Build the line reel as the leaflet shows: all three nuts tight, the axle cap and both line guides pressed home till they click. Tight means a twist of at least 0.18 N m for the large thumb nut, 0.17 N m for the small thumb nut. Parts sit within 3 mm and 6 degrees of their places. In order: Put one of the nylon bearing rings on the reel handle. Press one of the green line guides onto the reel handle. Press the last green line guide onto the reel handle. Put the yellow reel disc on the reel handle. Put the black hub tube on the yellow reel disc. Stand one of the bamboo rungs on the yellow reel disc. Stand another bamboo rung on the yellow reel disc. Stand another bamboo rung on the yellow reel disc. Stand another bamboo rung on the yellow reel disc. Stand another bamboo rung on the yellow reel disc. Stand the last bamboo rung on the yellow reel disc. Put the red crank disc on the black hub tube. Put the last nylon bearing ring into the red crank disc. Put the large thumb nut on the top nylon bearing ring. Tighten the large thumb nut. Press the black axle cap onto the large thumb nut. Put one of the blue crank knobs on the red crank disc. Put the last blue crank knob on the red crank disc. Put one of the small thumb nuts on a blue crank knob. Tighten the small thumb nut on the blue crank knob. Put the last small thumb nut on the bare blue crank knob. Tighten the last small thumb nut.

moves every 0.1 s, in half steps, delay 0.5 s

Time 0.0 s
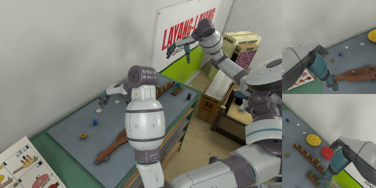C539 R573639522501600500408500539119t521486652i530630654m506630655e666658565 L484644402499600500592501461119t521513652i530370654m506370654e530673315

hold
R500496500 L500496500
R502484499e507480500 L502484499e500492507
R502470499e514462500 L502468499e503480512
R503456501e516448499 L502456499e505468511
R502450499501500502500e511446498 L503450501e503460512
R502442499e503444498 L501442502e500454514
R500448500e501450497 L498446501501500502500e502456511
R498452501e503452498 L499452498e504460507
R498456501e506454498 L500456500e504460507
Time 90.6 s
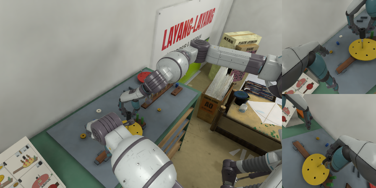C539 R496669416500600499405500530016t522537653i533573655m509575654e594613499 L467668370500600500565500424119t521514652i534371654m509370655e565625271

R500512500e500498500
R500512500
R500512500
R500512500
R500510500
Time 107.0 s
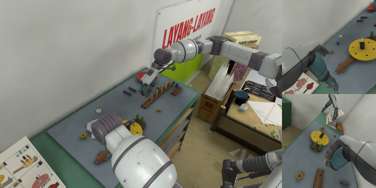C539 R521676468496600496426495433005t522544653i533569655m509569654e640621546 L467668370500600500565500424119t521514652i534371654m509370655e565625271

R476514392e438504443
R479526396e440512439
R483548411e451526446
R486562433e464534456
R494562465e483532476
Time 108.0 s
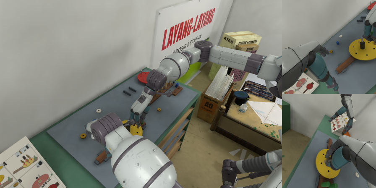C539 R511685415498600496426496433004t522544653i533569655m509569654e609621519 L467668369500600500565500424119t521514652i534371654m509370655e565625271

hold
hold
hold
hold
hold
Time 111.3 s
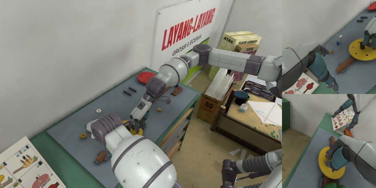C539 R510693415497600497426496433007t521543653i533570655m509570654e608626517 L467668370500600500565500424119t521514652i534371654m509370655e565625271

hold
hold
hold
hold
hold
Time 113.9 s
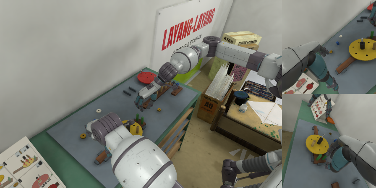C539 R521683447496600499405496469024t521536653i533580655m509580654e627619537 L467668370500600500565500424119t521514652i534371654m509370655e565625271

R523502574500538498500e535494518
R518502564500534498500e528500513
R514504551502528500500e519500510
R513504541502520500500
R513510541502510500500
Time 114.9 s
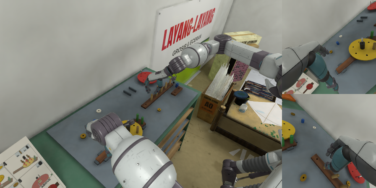C539 R533683488495600501405495529024t521536653i533580655m509580654e651620551 L467668370500600500565500424119t521514652i534371654m509370655e565625271

hold
hold
hold
hold
hold
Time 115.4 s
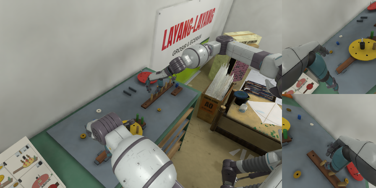C539 R534687493495600501405495530024t521536653i533580655m509580654e656622553 L467668370500600500565500424119t521514652i534371654m509370655e565625271

R500510498
R500522500
R500534500
R500536500e496508497
R500534500e496508497
R500526500
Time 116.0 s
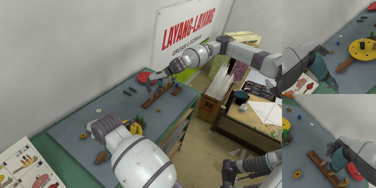C539 R535687493495600501405495530024t521536653i533580655m509580654e656622553 L467668370500600500565500424119t521514652i534371654m509370655e565625271

R500516500
R500504500
hold
Rt500502500i500498500m500499500
Rt500505500i500495500m500496500
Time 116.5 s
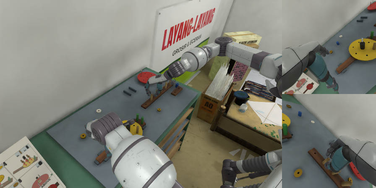C539 R535695493496600501405495530024t521536653i533580655m509580654e655625552 L467668370500600500565500424119t521514652i534371654m509370655e565625271

Ri500495500
Rt500504500i500495500m500496500
Rt500504500i500495500m500496500
Ri500495500m500496500
Rt500504500i500494499m500496500
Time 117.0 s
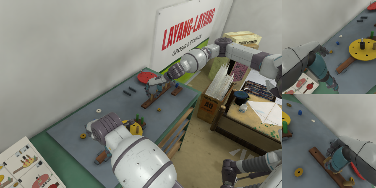C539 R535697493495600501405495530023t521537653i533579655m509580654e655626552 L467668370500600500565500424119t521514652i534371654m509370655e565625271

Rt500504500i500494499m500496500
Rt500499500i500497500m500496500
Rt500502499i499500500m500500499
Rt501506498i499499499m500499499
Rt501509498i500498499m500499499
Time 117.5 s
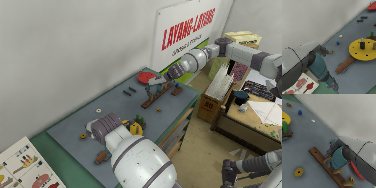C539 R535697493495600501405495530009t522543653i533571655m509573654e655626552 L467668370500600500565500424119t521514652i534371654m509370655e565625271

Ri500497499m500497499
Rt500507498
Rt500507498i499496499m499495498
hold
hold
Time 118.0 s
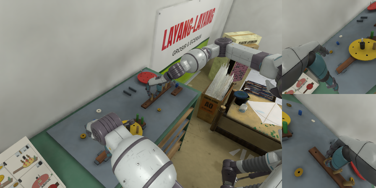C539 R535697493495600501405495530006t522544653i533569654m509572654e655626552 L467668370500600500565500424119t521514652i534371654m509370655e565625271

hold
hold
R500484500
R500464498
R495438493
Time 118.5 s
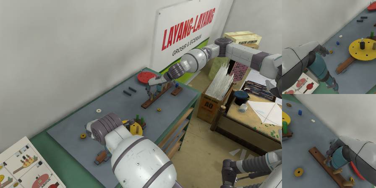C539 R535697493495600501405495530004t522545653i534568654m509572654e655626552 L467668370500600500565500424119t521514652i534371654m509370655e565625271

R491424479e481464496
R480420456e460462487
R472432435e440470475
R463452418t500508498e425480465
R458468410e416488454
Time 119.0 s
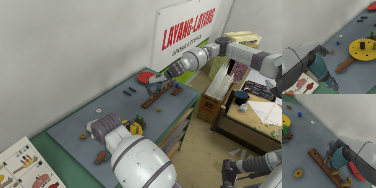C539 R534692493495600501405495530004t522545653i533568654m508572654e656625552 L467668370500600500565500424119t521514652i534371654m509370655e565625271

R458486405e413496449
R456492405e414498444
R457498403t500505499m500496499e416502440
R457498403e419504436
R457502403e423506433
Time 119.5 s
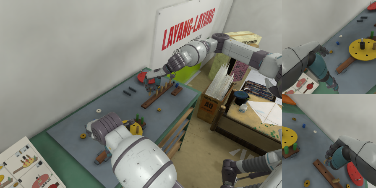C539 R528675478495600501405495530004t521545653i533568654m508572654e644617548 L467668369500600500565500424119t521514652i534371654m509370655e565625271

R456508405t500506498i500498499e427506431
R458520407e430514426
R461530412e439518429
R469548427e452526438
R477562446t500507498i499497499m500495498e468536452
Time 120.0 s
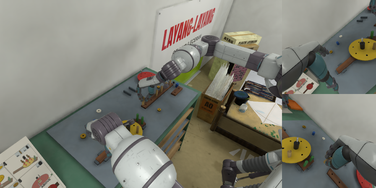C539 R516674452496600501405496530004t521545653i533567654m509572655e622617533 L467668370500600500565500424119t521514652i534371654m509370655e565625271

R489558473t500508497e484534472
R497544492e497524490
R502524502
Rt500505499i499498500m500496498
R500500500
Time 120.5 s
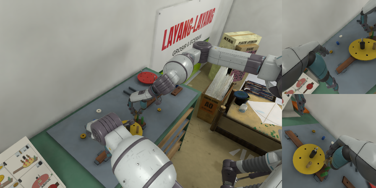C539 R506682429496600501405496530004t521545653i534567654m509572655e605621514 L467668369500600500565500424119t521514652i534371654m509370655e565625271

hold
hold
hold
hold
hold
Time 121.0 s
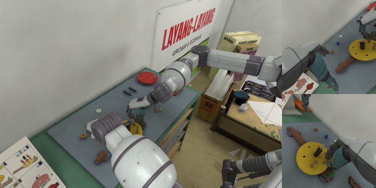C539 R505690427496600501405496530004t521545653i533567654m509571654e603626511 L467668370500600500565500424119t521514652i534371654m509370655e565625271

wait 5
R500502498
R498506496
R498510496
hold
R500506500
hold
R500506500
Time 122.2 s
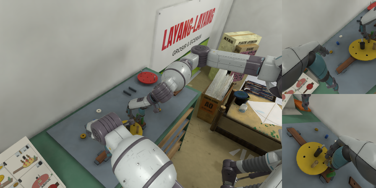C539 R505690427496600501405495530004t521545653i533567655m509571654e603626511 L467668370500600500565500424119t521514652i534371654m509370655e565625271

R500508500
R500510500
hold
hold
hold
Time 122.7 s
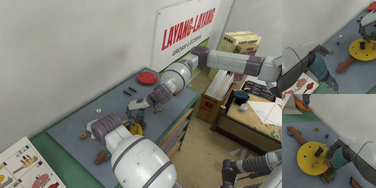C539 R505692426496600501405495530004t521545653i533567655m509571654e603627510 L467668370500600500565500424119t521514652i534371654m509370655e565625271

Ri500499499
Rt500502500i500499500m500499500
Rt500499500i500501500m500501500
hold
Rt500499500i500501500m500501500
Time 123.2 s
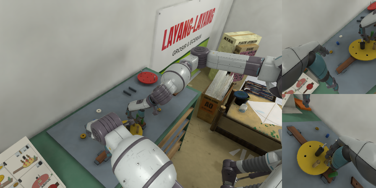C539 R505693427496600501405495530004t521545653i533567655m509571654e603628510 L467668370500600500565500424119t521514652i534371654m509370655e565625271

Rt500499500i500501500m500501500
Rt500497500i500503500m500502500
Rt500494500i500508500m500507500
Rt500493500i500512500m500509500
Rt500496500i500509500m500505500
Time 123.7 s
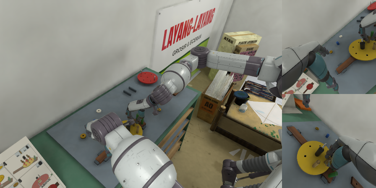C539 R505693427496600501405495530006t521543653i533568655m509572655e603628510 L467668370500600500565500424119t521514652i534371654m509370655e565625271

Rm500501500
Ri500501500
hold
hold
hold
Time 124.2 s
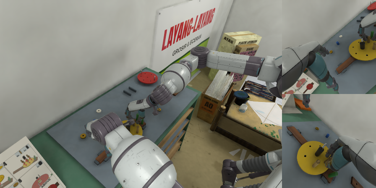C539 R505693427496600501405495530019t521538653i533575655m509579655e603628510 L467668370500600500565500424119t521514652i534371654m509370655e565625271

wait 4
R500482500
R502466502
R508458515
R516466532e518474530
R522474550500494500500
R530482561500486498500
R540492580500478498500e571490580
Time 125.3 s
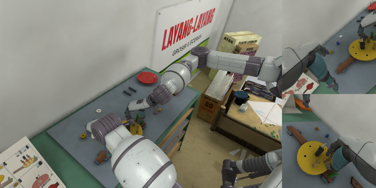C539 R505692427496600501405495530023t521536653i533580655m509580655e603628510 L467668370500600500565500424119t521514652i534371654m509370655e565625271

R546492595498472500500e588488590
R551496602498470500500e600488592
R551498604498472498500e603488584
R551500604500472498500e604488576
R549500605500474498500e605488567
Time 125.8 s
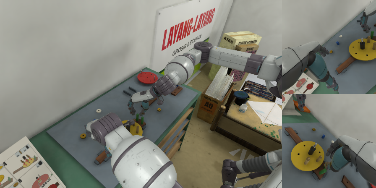C539 R510684436496600501403495525023t521536653i533580655m509580655e610623520 L467668369500600500565500424119t521514652i534371654m509370655e565625271

R551502604498474498500e604488559
R549498605498474500500e603484551
R551502604498472500500e600486544
R549502603498470498500
R546506593500470498500
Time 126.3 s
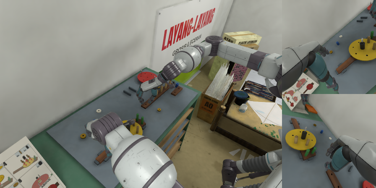C539 R523682462495600500400495499023t521536653i533580655m509580655e635619542 L467668370500600500565501424119t521514652i534371654m509370655e565625271

R539504582500472498500
R533508568498484498500
R525514557498494498500e544500511
R517520536e523500505
R506520517
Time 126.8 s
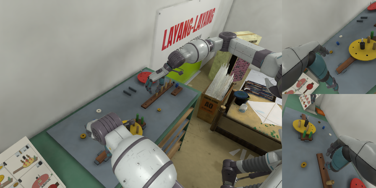C539 R536683489495600499404495474023t521536653i533580655m509580655e662616556 L467668370500600500565501424119t521514652i534371654m509370655e565625271

R502518504
hold
hold
hold
hold
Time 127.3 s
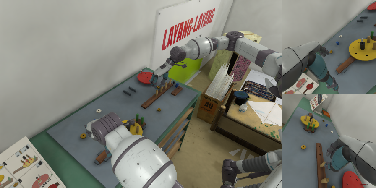C539 R544685506495600497408495462023t521536653i533580655m509580655e675616559 L467668370500600500565500424119t521514652i534371654m509370655e565625271

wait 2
R500510500
R500520500
R500532500
R500538500
R500536500
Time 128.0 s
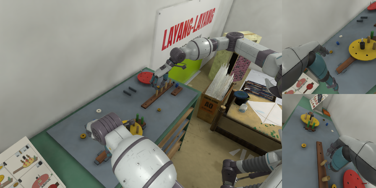C539 R544687507496600498408495462023t521536653i533580655m509580655e675617559 L467668370500600500565500424119t521514652i534371654m509370655e565625271

R500526500
hold
R500504500
hold
Rt500504500i500496500m500496500
